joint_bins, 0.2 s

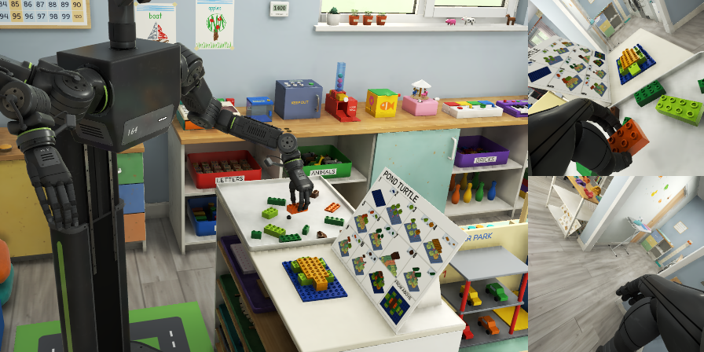R joints 56 139 -60 144 83 -44 46, 277 -441 422, -1 0 -100, 92 -39 0, 81, tips 13 -10 103, 18 89 104, 3 90 105, -11 90 102, -24 88 86. L joints -26 45 18 88 82 -52 -58, 347 464 77, 0 -1 -100, -87 49 -1, 26, tips 13 -21 104, 20 -60 105, 6 -60 105, -8 -36 47, -18 -35 43. Torso joints 837. Base. Camera 1013 -1094 910, -42 82 -40, 88 47 5

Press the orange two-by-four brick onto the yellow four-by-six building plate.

128 128 128 128 128 128 128 255 128 128 128 128 128 128 128 128 128 128 128 128 128 128 128 154 128 102 129 114 124 139 36 128 128 128 128 128 128 128 128 128 128 128 128 128 128 128 128 128 128 128
